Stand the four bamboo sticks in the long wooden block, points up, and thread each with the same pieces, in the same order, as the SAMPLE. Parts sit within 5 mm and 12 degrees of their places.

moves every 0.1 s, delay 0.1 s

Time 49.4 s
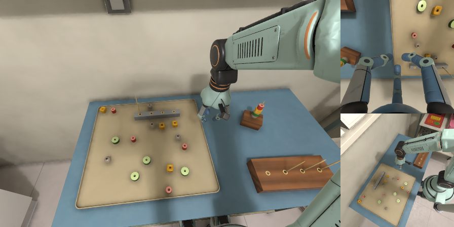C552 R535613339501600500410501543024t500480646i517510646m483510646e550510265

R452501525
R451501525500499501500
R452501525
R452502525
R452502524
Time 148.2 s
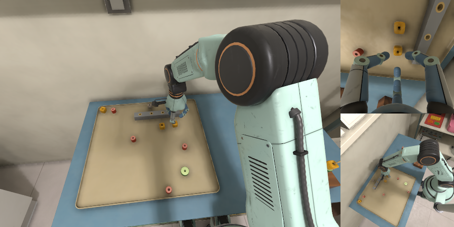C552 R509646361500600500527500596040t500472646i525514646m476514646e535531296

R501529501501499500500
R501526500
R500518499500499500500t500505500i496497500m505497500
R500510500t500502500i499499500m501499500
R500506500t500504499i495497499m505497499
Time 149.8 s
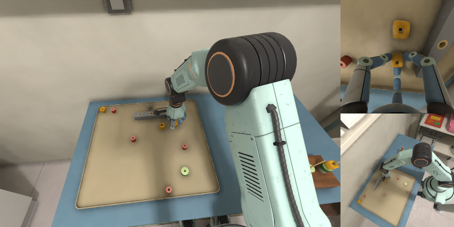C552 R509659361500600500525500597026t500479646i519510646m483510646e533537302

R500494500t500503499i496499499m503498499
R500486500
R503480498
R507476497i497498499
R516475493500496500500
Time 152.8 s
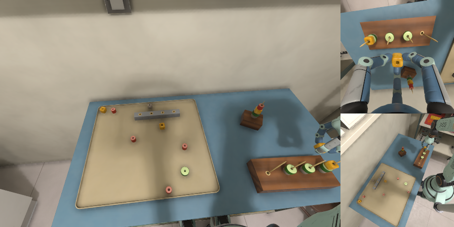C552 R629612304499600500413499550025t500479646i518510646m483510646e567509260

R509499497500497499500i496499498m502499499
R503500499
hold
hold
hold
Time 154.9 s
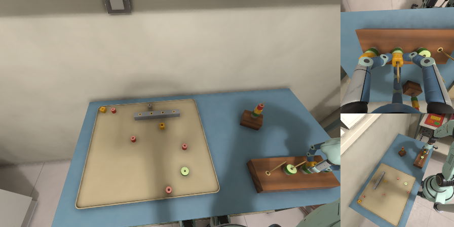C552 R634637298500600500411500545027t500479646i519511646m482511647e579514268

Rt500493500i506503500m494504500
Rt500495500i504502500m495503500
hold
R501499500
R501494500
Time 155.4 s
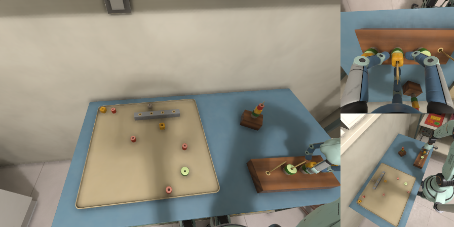C552 R634637299500600500411500545041t500472646i524514646m475514647e579514268

R500486500
R500474500
R499464500
R496461502
R490463504
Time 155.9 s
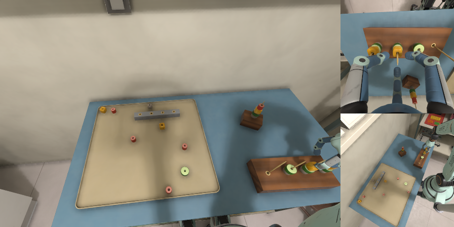C552 R634622299500600500411500545041t500471646i524514646m475514647e571510263

R479474509
R468486514
R458496518
R452502520500499500500
R451505520
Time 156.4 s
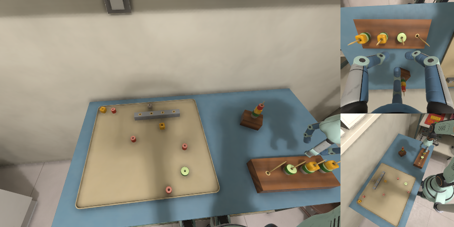C552 R618614306501600500411501545041t500471646i524514646m475514647e562508258

R450507520500499501500
R449509520
R451511521
R451512520501499501500
R451513520
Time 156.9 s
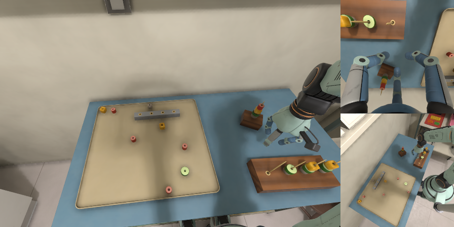C552 R588620318501600500410501544041t500471646i524514646m475514647e555507255

R450513520
R450514521500499501500
R451513521
R450514521
R451513520501499502500
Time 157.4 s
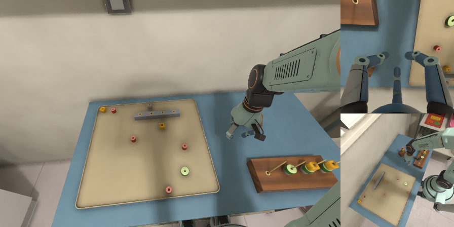C552 R564626328502600499409502543041t500471646i524514646m475514647e555508260

R450513520
R450513521
R451514521500499501500
R451514521
R450514521
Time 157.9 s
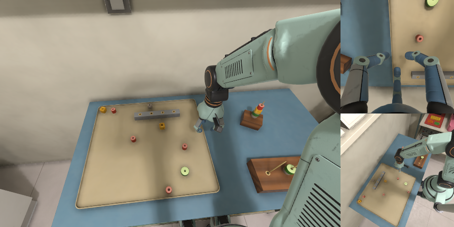C552 R535633340501600499409501541041t500471646i524514646m475514647e548515276

R450514521501499501500
R451513520
R450513521
R450514521500499501500
R454513519
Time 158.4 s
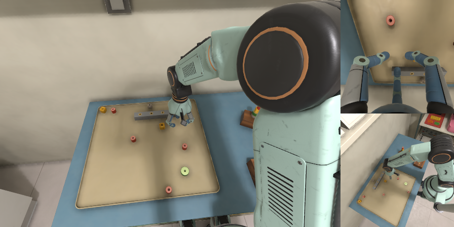C552 R510639350501600500408501540041t500471646i524514646m475514647e538522287

R459512517
R471508512
R483505507
R493502504
hold
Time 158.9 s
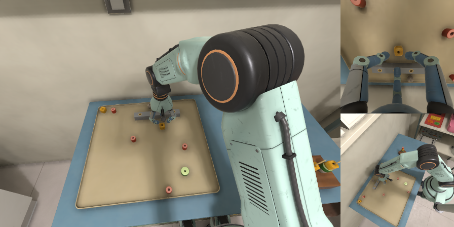C552 R494644357500600500408501539041t500471646i524514646m475514647e528532295

hold
hold
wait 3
R499504500500498500500
R499509500500497500500
R499516500500495500500
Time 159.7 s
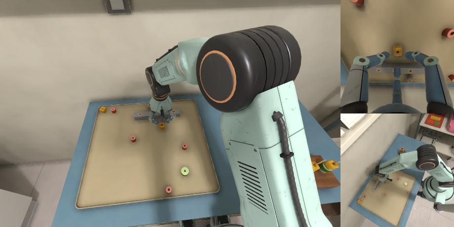C552 R493645357500600500407500538041t500471646i524514646m475514647e528532295

R500521500500493500500
R500523500500494500500
R500522500
R499517500
R500511500t500506500i496497500m505497500
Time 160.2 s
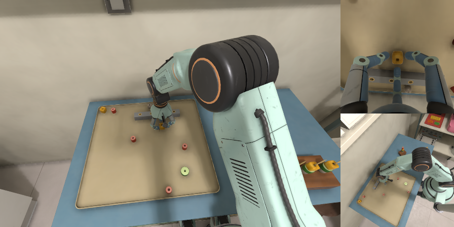C552 R493656357500600499405500530041t500471646i524514646m475514647e526537299

R500507500t500511500i491495500
R500505500t500507500m505497500
Rt500505500i496498500m505497500
Rt500499500i501500500m505497500
Rt500504498i496497498m505498498
Ri495496497
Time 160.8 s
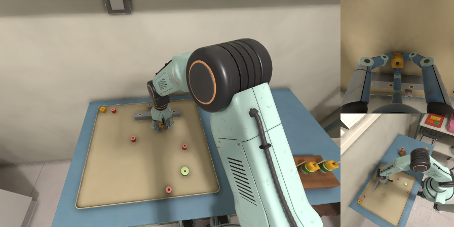C552 R493659357500600500405500530028t500478647i520512647m481511648e525539301

R500499500m502499498
R500494500t500504499
R501487500i495497498
R504481498m503498499
R509479496
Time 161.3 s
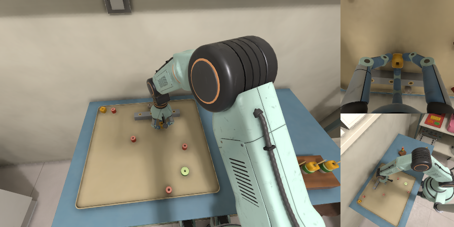C552 R494654357500600500405500530026t500480646i518511646m481511646e527536299

R517478493
R525478489500501500500
R535480484500502500500
R543483480
R547485479500502500500
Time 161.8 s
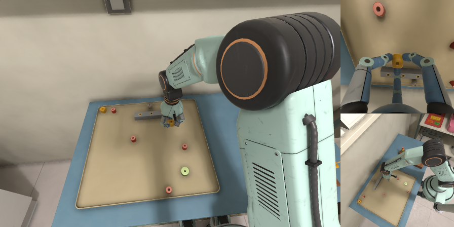C552 R510643350500600501405499532026t500480646i518511646m481511647e537524289

R548485478
R547485479499502499500i496497499m504498498
R547484479499502499500
R548484479499502499500
R547485478499502499500
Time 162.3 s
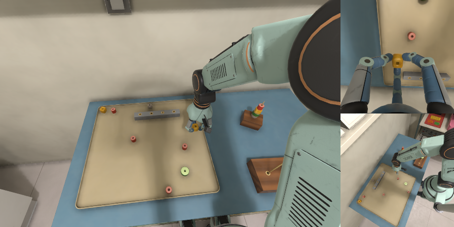C552 R536635338499600501407499536025t500480646i518510647m481511646e549514274

R547485479
R548484479499502499500
R548484479
R548485479500502499500
R547485479500502499500
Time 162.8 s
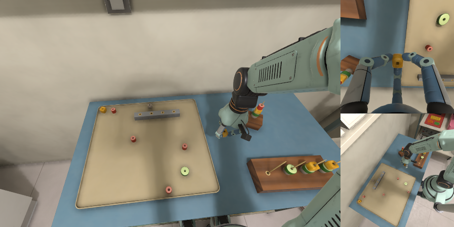C552 R559627327499600500408499538025t500480646i518510647m482511646e554509262

R547485479499502499500
R549484479499502499500
R548485479499502499500
R548485479499502499500
R548485480499502499500
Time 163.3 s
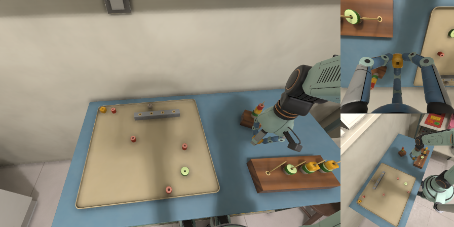C552 R585619316499600500409499542025t500480646i518510647m482511646e554506252

R549486479500502499500
R549488479500502499500
R546491480499502499500
R541494482
R530496488499501499500
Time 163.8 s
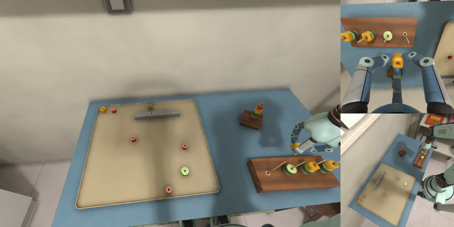C552 R612612303499600501411499545025t500480646i518510647m482511646e556506253

R519498493
R509499497m502498499
R503500499
hold
hold
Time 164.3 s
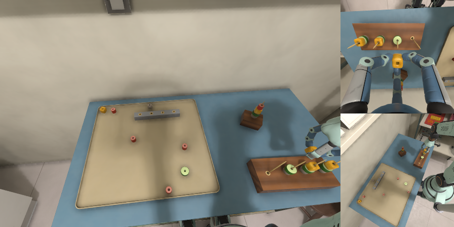C552 R617611301500600500411500546025t500480646i518510647m481510646e558507254

hold
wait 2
R500505496
R500510493
R499513492
R499514493
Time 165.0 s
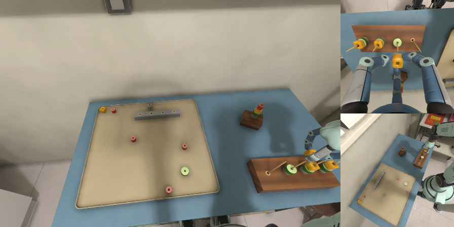C552 R617615299500600500411500546025t500480646i518510647m481510646e558507254

R500514496
R500514499
R500520500
R500527500
R500532500
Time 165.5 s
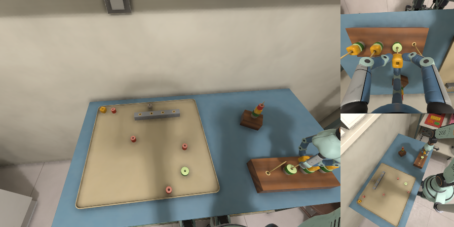C552 R617624298500600500411500546025t500480646i518510647m481510646e561507257

R501531499t500502499i497498498m502499499
R501524499t500501500i499499500m501500500
R500516500t500499500i501501500m499501500
R499508500t500497500i503502500m497502500
Rt500495500i504503500m495502500
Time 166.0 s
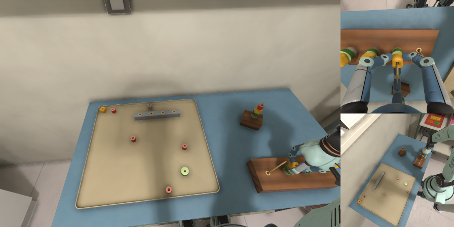C552 R617637297500600500411500546028t500479647i519511647m480511646e569510264

Rt500492500i506503500m494503500
Rt500494500m497502500
hold
R500499500
R500494500
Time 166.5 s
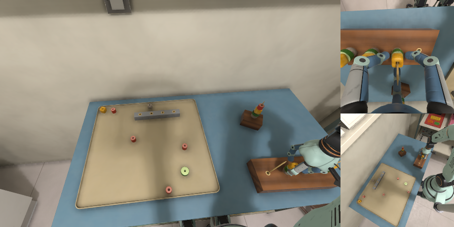C552 R617637297500600500411500546041t500471647i525514647m475514646e569510264

R501486500
R501474500
R499464501
R496461502
R490463503t500504500i496498500m503498500
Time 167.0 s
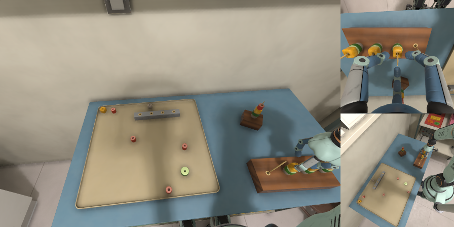C552 R617624298500600500411500546041t500471647i525514647m475514646e563508258

R479474507t500504499i495497498m504498499
R468485511t500503500i497498500m503499500
R458495514t500503499i496498499m503498499
R451502515t500499501i501501501m499501501
R449508516t500503499i496498499m503498499
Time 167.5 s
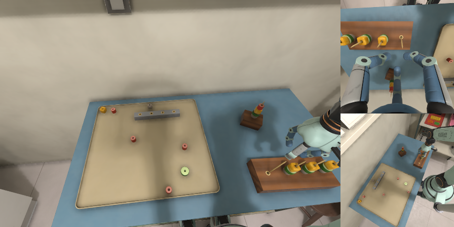C552 R598615304501600500411501546032t500476646i520512646m479512646e551505247

R450512516t500499501i501501501m499500501
R450515516
R450518516m499501501
R450520516
R450521515
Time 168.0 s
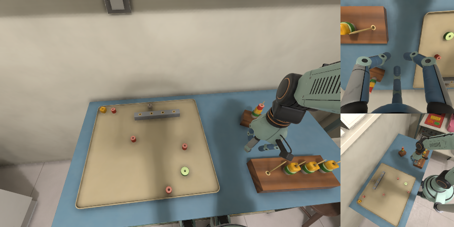C552 R573622312501600500411501546033t500475647i521512647m479512647e552505246

R451521515
R451521516
R451521516
R451521516
R451521515
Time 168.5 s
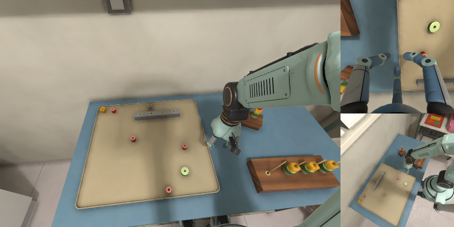C552 R547633320501600499411501546034t500475647i521512647m479512647e553508258

R451521515
R455520515
R460518513
R470513509
R482508506
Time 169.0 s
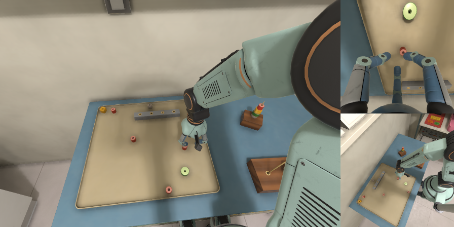C552 R522643328501600500411501546034t500475647i521512647m479512647e544515275

R492504503
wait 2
R501500500500500500500
hold
R500500500
hold
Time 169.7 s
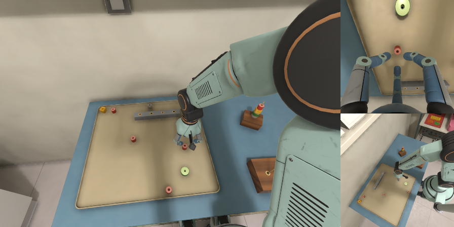C552 R520644329500600500411500546034t500475647i521512647m479512647e543516277

hold
R500507500
R500515500
R500524501
R500529501
R500526501
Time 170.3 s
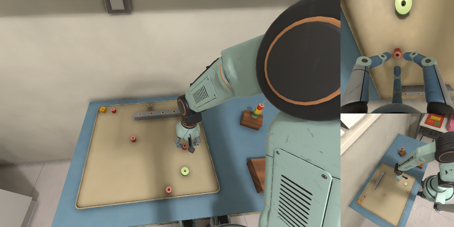C552 R520654329500600500411500546034t500475647i521512647m479512647e540520284

R500518500t500506500i495497500m505497500
R500510500m509495500
R500505499t500506500m505497500
R500502500t500506500i495497500m505497500
R500501500t500502499i497498499m502498499
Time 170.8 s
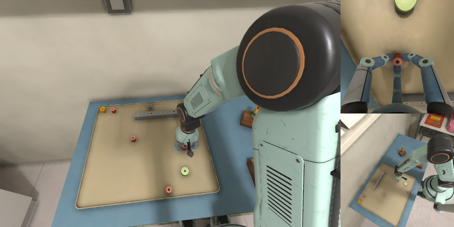C552 R520659329500600500411500546022t500481647i517510647m485509647e539523287

Rt500503498i495497497m505497497
hold
R500499500m504498498
R500494500t500503499
R501488500
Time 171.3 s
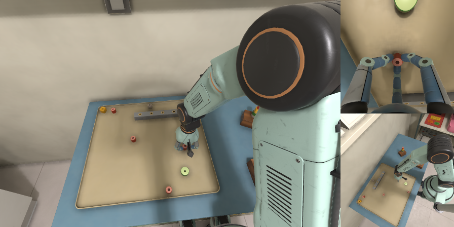C552 R520658329500600500411500546019t500482646i516509646m485508646e539522287

R505483499i496498499
R512480497
R521479495
R529480494
R539481493i496497498
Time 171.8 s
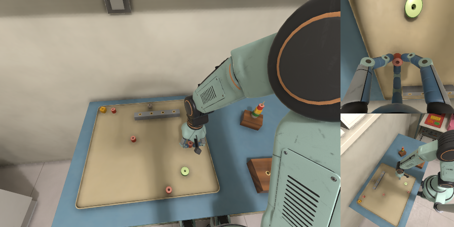C552 R529648328500600500411500546019t500482646i516509647m485508646e545516278

R547482491t500503499m505498498
R549483490i495497498
R549483491t500504499
R549483491t500504498
R550483490
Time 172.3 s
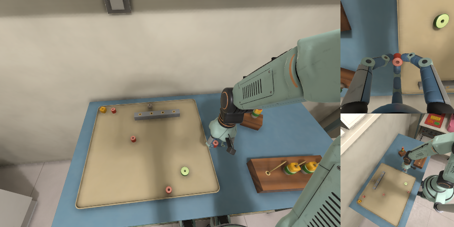C552 R555638322499600500411499546019t500482647i516509647m486508646e553510265

R550483490
R550482490
R550482491
R551482491
R551483491
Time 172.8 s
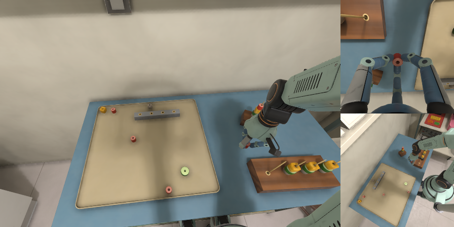C552 R579629317499600500411499546019t500482646i516509647m486508646e556508258

R550483491
R550483490
R550483490
R550483491
R551484491
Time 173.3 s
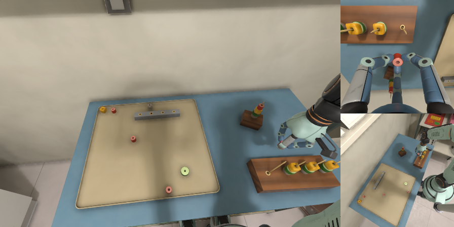C552 R609619311499600500411499546019t500482646i516509647m486508646e560508258

R552486491t500503499i495496497
R552488490
R552492490
R552494490
R549496491
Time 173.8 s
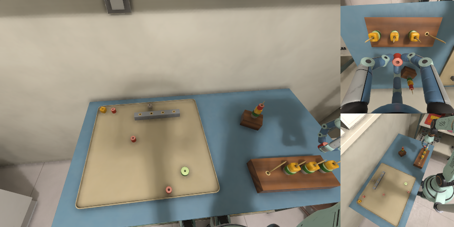C552 R637612305499600500411499545019t500482646i516509646m486508646e572511263

R543497492
R530498494
R518499497
R508500499
R503500500
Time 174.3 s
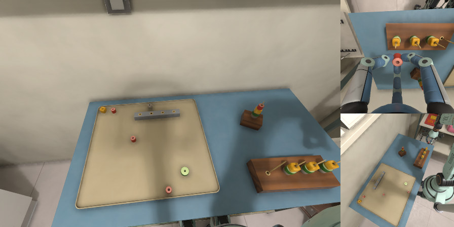C552 R652611303500600500411500546019t500482646i516509646m486508646e581514266

hold
hold
hold
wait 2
R500504497
R501509495
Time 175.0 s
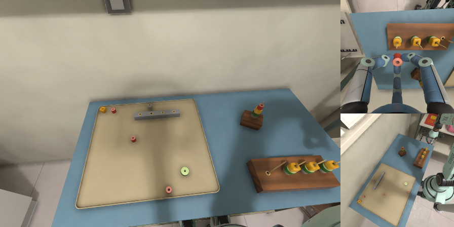C552 R652612302500600500411500545019t500482646i516509646m486508646e581514266

R501512493
R501514493
R501513496
R501512498
R500513500
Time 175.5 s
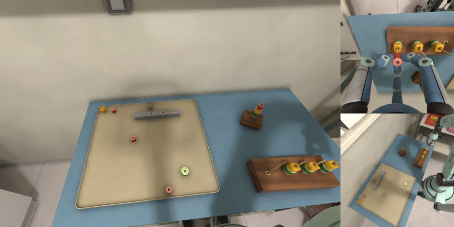C552 R653619300500600500411500545019t500482646i516509646m486508646e584515267

R499516500
R499520500
R498522500t500503499i496498498m504499498
R499519500t500501500i499499500m501500500
R500513500t500499500i501501500m499501500
